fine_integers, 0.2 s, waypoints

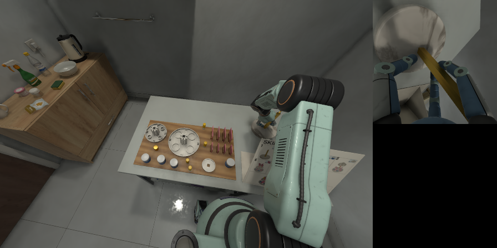R 583 -271 872, 10 -64 -76, 11 -75 65, 33, tips 0 -48 147, 13 8 150, -8 4 147. Base. Camera 39 219 1559, 55 8 -83, 14 -99 0
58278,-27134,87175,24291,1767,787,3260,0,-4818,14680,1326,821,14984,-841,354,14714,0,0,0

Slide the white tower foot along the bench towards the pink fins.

57433,-24729,87175,24387,1856,651,2018,0,-4847,14678,185,-397,14262,-641,1354,14714,-26,-5,-10
